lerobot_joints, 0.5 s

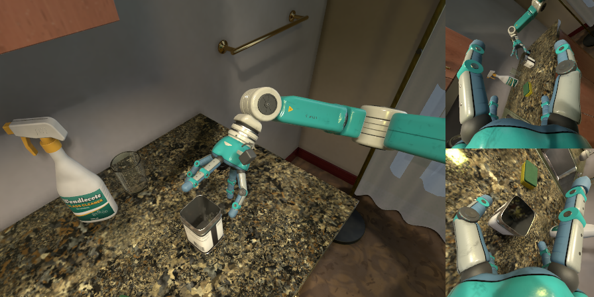R joints 9 60 8 101 -85 70 -130, 476 -413 123, 52 58 -62, 75 -66 1, 109, tips 0 -62 123, 91 0 113, 0 61 123, -91 0 113. L joints 35 20 -2 100 -73 84 -153, 435 89 238, -13 -99 -7, -96 14 -24, 126, tips 0 73 123, 73 0 123, 0 -73 123, -73 0 123. Torso joints 483. Camera 426 -99 540, 4 -74 -68, -100 0 -6
{"right_j1.pos": 9.2, "right_j2.pos": 60.1, "right_j3.pos": 8.3, "right_j4.pos": 100.9, "right_j5.pos": -85.3, "right_j6.pos": 69.7, "right_j7.pos": -130.5, "right_grip.pos": 87, "right_thumb_x.pos": 0.0, "right_thumb_y.pos": -61.5, "right_thumb_z.pos": 123.3, "right_index_x.pos": 91.1, "right_index_y.pos": 0.0, "right_index_z.pos": 112.9, "right_middle_x.pos": 0.0, "right_middle_y.pos": 61.0, "right_middle_z.pos": 123.4, "right_ring_x.pos": -91.1, "right_ring_y.pos": 0.0, "right_ring_z.pos": 112.9, "left_j1.pos": 34.6, "left_j2.pos": 19.8, "left_j3.pos": -2.2, "left_j4.pos": 99.7, "left_j5.pos": -73.3, "left_j6.pos": 83.8, "left_j7.pos": -153.3, "left_grip.pos": 100, "left_thumb_x.pos": 0.0, "left_thumb_y.pos": 72.7, "left_thumb_z.pos": 123.1, "left_index_x.pos": 72.8, "left_index_y.pos": 0.0, "left_index_z.pos": 123.1, "left_middle_x.pos": 0.0, "left_middle_y.pos": -72.8, "left_middle_z.pos": 123.1, "left_ring_x.pos": -72.8, "left_ring_y.pos": 0.0, "left_ring_z.pos": 123.1, "t1.pos": 482.5}

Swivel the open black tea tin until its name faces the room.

{"right_j1.pos": 10.3, "right_j2.pos": 58.3, "right_j3.pos": 5.6, "right_j4.pos": 100.1, "right_j5.pos": -87.3, "right_j6.pos": 68.2, "right_j7.pos": -130.8, "right_grip.pos": 69, "right_thumb_x.pos": 0.0, "right_thumb_y.pos": -49.2, "right_thumb_z.pos": 123.4, "right_index_x.pos": 96.2, "right_index_y.pos": 0.0, "right_index_z.pos": 108.6, "right_middle_x.pos": 0.0, "right_middle_y.pos": 49.5, "right_middle_z.pos": 123.4, "right_ring_x.pos": -96.2, "right_ring_y.pos": 0.0, "right_ring_z.pos": 108.6, "left_j1.pos": 34.6, "left_j2.pos": 19.8, "left_j3.pos": -2.2, "left_j4.pos": 99.7, "left_j5.pos": -73.3, "left_j6.pos": 83.8, "left_j7.pos": -153.4, "left_grip.pos": 100, "left_thumb_x.pos": 0.0, "left_thumb_y.pos": 72.7, "left_thumb_z.pos": 123.1, "left_index_x.pos": 72.8, "left_index_y.pos": 0.0, "left_index_z.pos": 123.1, "left_middle_x.pos": 0.0, "left_middle_y.pos": -72.8, "left_middle_z.pos": 123.1, "left_ring_x.pos": -72.8, "left_ring_y.pos": 0.0, "left_ring_z.pos": 123.1, "t1.pos": 482.5}
